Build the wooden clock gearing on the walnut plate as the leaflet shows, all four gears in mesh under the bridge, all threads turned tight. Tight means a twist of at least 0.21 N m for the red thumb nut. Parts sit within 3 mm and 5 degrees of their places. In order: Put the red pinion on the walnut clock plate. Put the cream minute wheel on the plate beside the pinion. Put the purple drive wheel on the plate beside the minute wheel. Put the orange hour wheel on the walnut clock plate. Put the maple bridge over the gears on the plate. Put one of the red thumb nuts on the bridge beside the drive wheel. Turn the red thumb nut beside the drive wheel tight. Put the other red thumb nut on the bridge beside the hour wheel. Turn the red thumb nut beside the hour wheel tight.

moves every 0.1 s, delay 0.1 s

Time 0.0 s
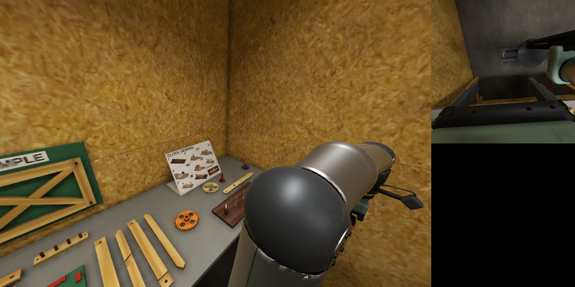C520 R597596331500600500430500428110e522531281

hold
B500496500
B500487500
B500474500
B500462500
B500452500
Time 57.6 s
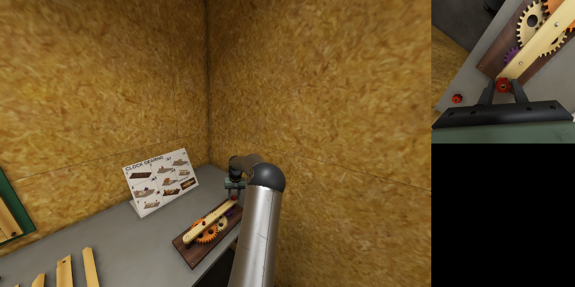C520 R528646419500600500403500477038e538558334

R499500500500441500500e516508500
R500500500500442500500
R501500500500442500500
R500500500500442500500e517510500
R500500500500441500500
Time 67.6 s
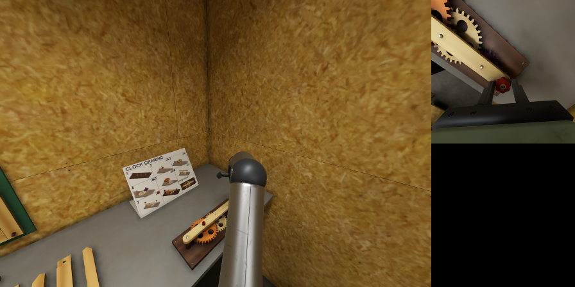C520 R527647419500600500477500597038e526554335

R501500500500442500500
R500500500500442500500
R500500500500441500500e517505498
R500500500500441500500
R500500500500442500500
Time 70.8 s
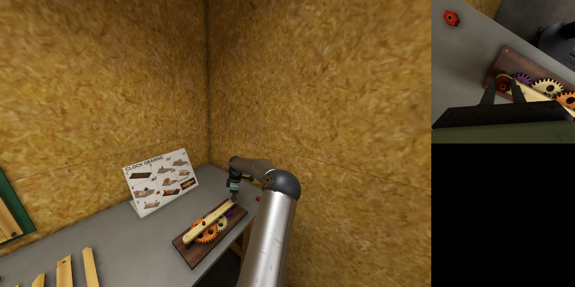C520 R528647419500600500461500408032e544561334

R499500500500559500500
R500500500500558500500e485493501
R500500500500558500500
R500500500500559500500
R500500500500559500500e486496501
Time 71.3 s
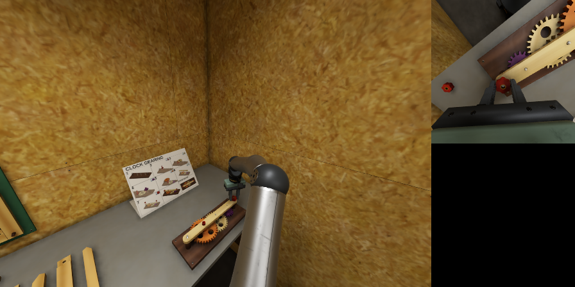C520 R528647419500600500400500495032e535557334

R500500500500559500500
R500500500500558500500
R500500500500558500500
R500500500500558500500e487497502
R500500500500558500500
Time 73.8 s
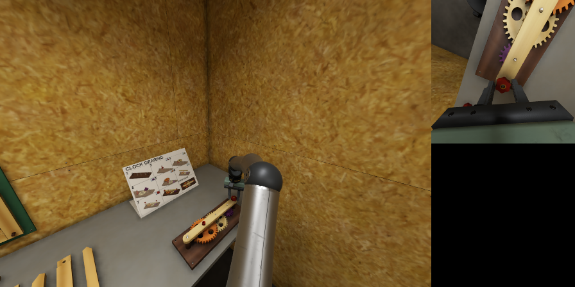C520 R528647419500600500400500504038e536557334

R499500500500445500500
R500500500500445500500e517508500
R501500500500445499500
R501501500500445500500
R499500500500445500500e516510500
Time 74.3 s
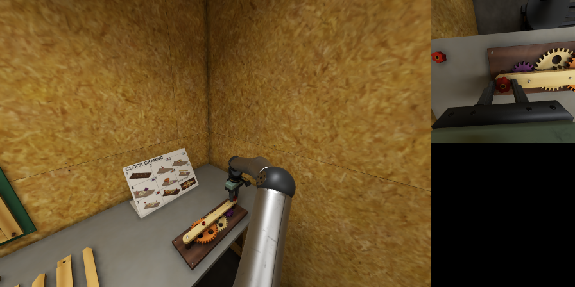C520 R528647419500600500447500415038e544561334

R500500500500445500500
R500500500500445500500
R500500500500445500500
R500500500500445500500e516513501
R500500500500458500500
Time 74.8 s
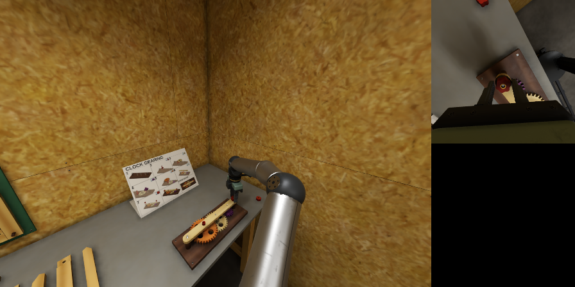C520 R528647419500600500548500412038e553567335

R501500500500480500500
hold
hold
R500501500500497500500
R499501500500494500482
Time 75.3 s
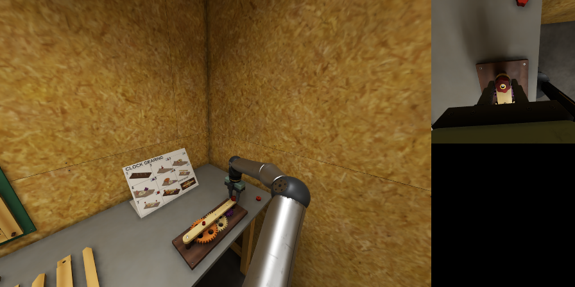C520 R528647419500600500571500430038e554569335

R500500500500496500500
R500500500
hold
R500500500500504500500
R500500500500524500500
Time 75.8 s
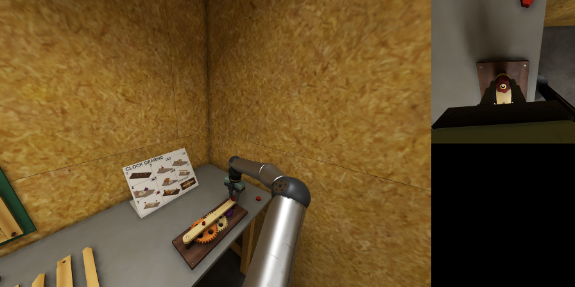C520 R528647419500600500574500433031e554569335

R500500500500545500500
R500500500500554500500e488490499
R500500500500555500500
R500500500500556500500
R500500500500556500500
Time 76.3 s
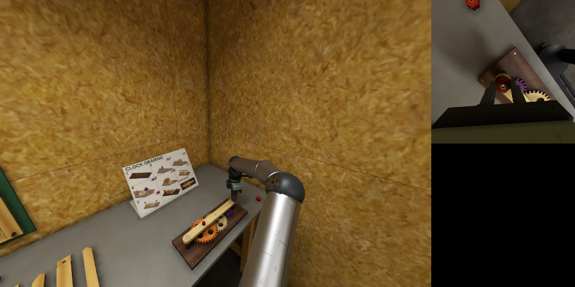C520 R528647419500600500496500400031e547563334

R500500500500556500500e486491499
R500500500500556500500
R500500500500555500500
R500500500500555499500
R500500500500556499500e486495501
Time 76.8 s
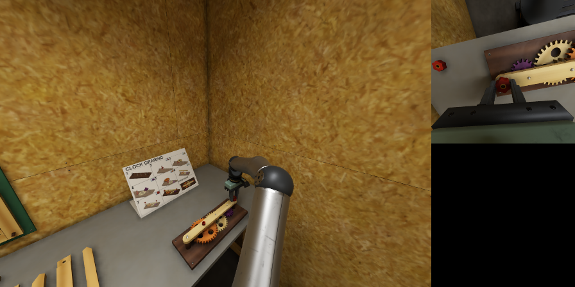C520 R528647419500600500410500456031e538558334

R500500500500556500500
R500500500500556500500
R500500500500556500500
R500501500500556500500
R500501500500555500500e487497502
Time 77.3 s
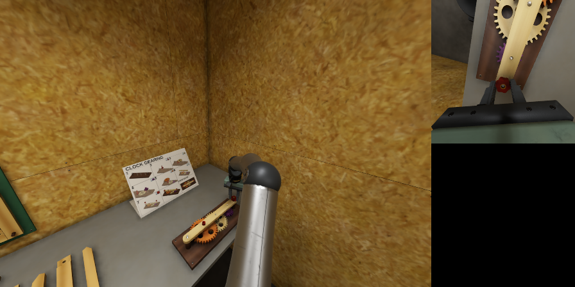C520 R528647419500600500418500558031e530555335

R500501500500556500500
R500501500500556500500
R500501500500556500500e487498502
R500501500500554500500
R500501500500546500500
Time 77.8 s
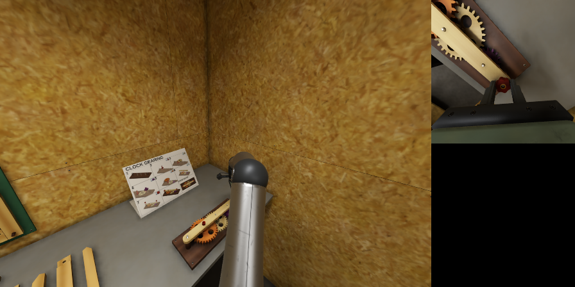C520 R528647419500600500511500599031e522554335

R500501500500536500500
R500501500500529500500
R500500500500525500500
R500500500500521500500
R500500500500518500500e499501501
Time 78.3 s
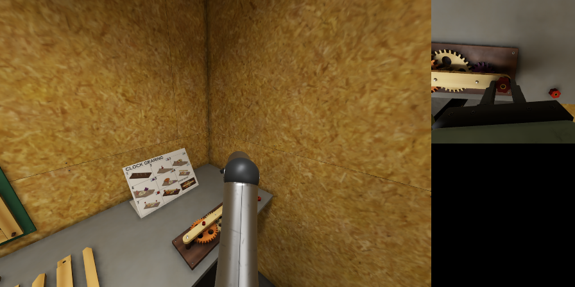C520 R528647419500600500565500576031e518554336

R500500500500515500500
R500500500500513500500
R499500500500508500500
hold
hold
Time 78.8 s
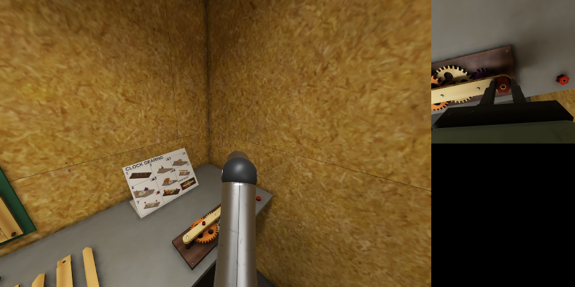C520 R528647419500600500579500561031e517554336

R500500500500501500515
hold
hold
hold
hold
hold
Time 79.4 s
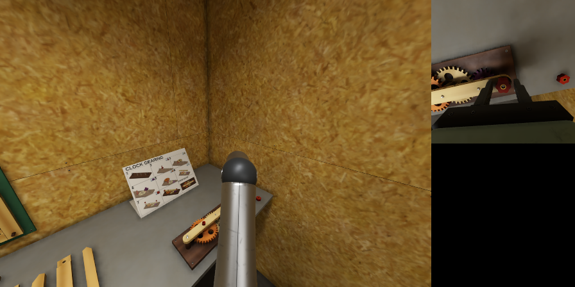C520 R528647419500600500580500560046e517554336

R502484500500497500508
R505468502500492500500
R519463509500484500500
R533469517499476500500
R544481522499470500500
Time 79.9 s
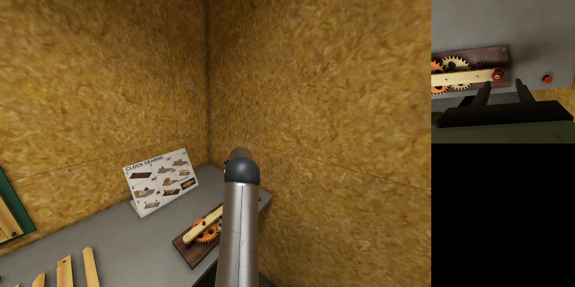C520 R536633423500600500564500577054e521554336

R549491524500465500500
R552500525500463500500
R551507525500462500500
R545520523500462500500
R539533519500463500500
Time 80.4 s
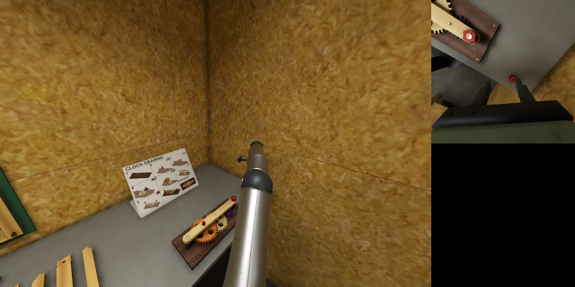C520 R562634436500600500499500600054e537576349

R529543514500467500500
R519547509501472500500
R509540505501480500500
R504530502500487500500
R501519501500493499500
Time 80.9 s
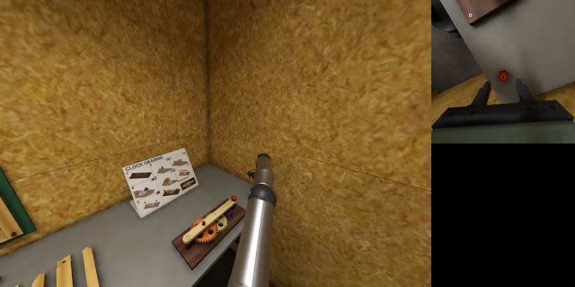C520 R571655440500600500454500589054e543591355

R500512500500497499500e504501498
R500505500501499500500
hold
R499500500
hold
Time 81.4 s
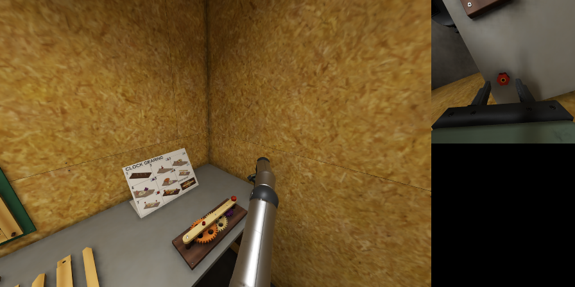C520 R571659440500600500451500587054e544591354

R500501500
R500506500
R500513500
R500515500
R500514500
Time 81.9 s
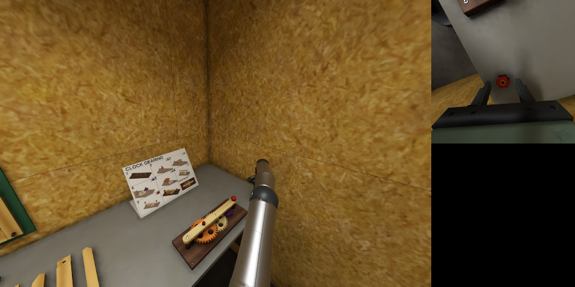C520 R571663440500600500451500587054e545592355

R500510500
R500506500
hold
R501501500
R500500500500499500460
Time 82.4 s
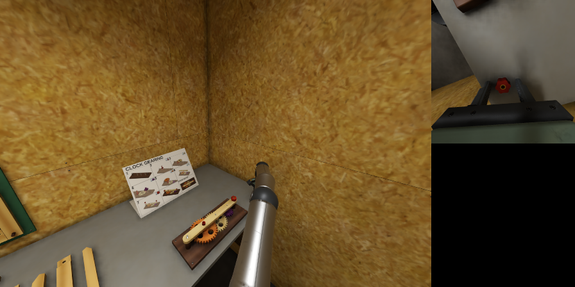C520 R571666440500600500452500587054e545593355

R500500500499499500460
R500500500500500500460
R500501500500501500490
R500501500500500500490
R500501500500500500490
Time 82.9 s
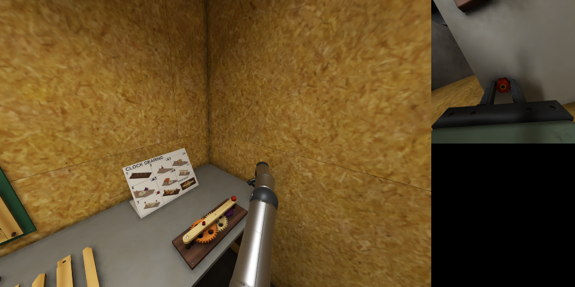C520 R571666441500600500451500587031e545594355

R500501500
hold
hold
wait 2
R499482499500492500500
R497462498500483500500
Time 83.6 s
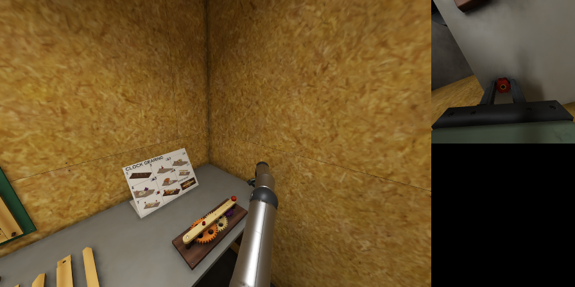C520 R571664440500600500447500585031e545592354

R491447493500473500500
R484446487500463500500
R473453479500457500500
R464465472499453500500
R459481468499451500500e496454466
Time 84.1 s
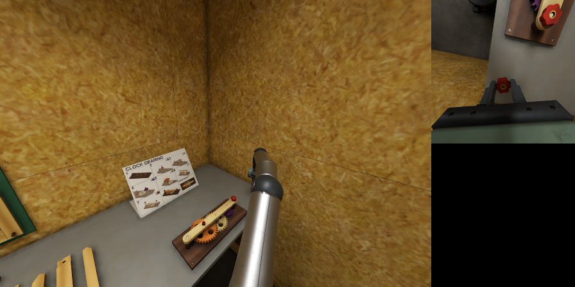C520 R560638431501600500405500530031e541570343

R458492467500451500500e498461466
R459498468500451500500
R459500469499451500500
R461500469499451501500
R462500470499451501500
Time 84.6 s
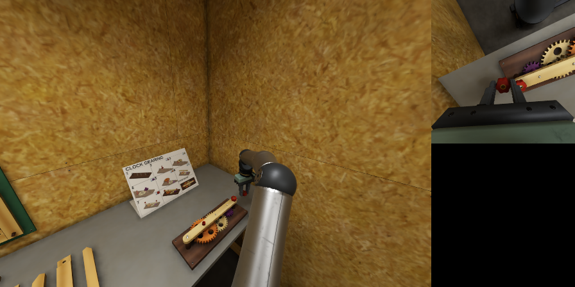C520 R537637414500600501420501440031e539552326

R462500471500451500500e499485479
R462500471500451500500e500487480
R463499470499452500500e499488481
R462499470499451500500
R462500470500451501500
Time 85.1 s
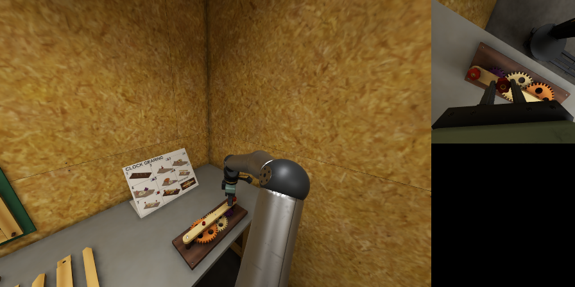C520 R516637397501600500502500400031e538545315

R461500469500451501500
R459500468500451500500e499494487
R457500467499451500500
R456500465499452500500
R453500463500453500500
